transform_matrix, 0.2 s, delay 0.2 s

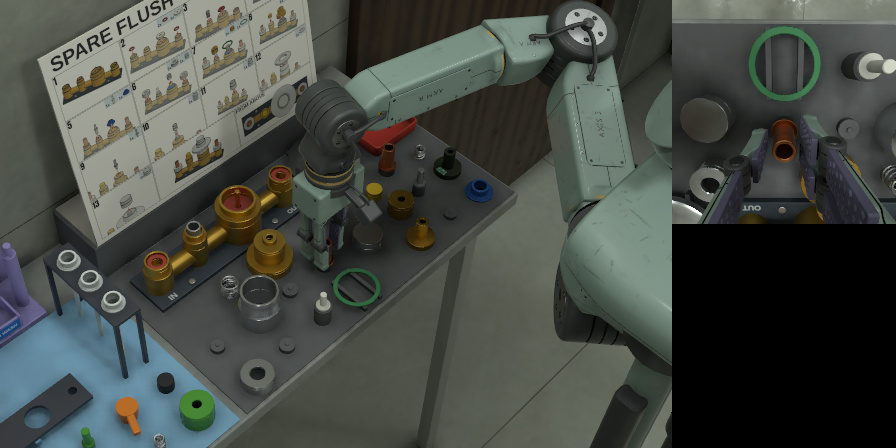R 590 109 48, 0 0 -100, -3 100 0, 28. Camera -95 815 1246, 45 -47 -76, -70 -72 4
matrix: -1.000 -0.028 -0.002 0.590 -0.028 1.000 0.001 0.109 0.002 0.001 -1.000 0.048; gripper: 0.028

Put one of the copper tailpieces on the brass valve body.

matrix: -1.000 -0.027 -0.001 0.590 -0.027 1.000 0.003 0.109 0.001 0.003 -1.000 0.046; gripper: 0.014
